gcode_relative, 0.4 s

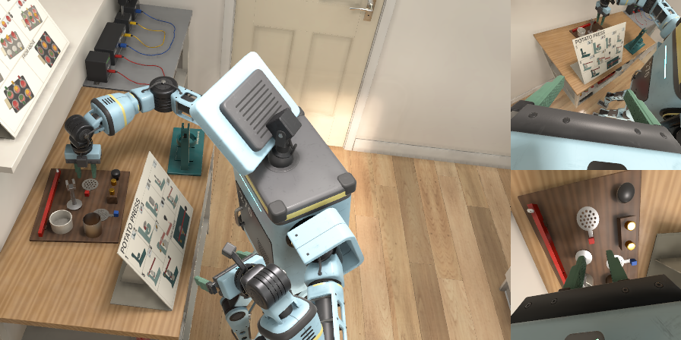R 498 -471 128, -1 -2 -100, -95 32 0, 38. L 308 254 444, 16 -76 -63, -97 -25 5, 110. Base. Camera 650 956 1533, -35 -62 -70, -91 40 10

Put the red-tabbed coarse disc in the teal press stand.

T1 G91 G1 X5.8 Y-8.6 Z-41.7 A1.2 B-0.1 C-2.5 S38.1
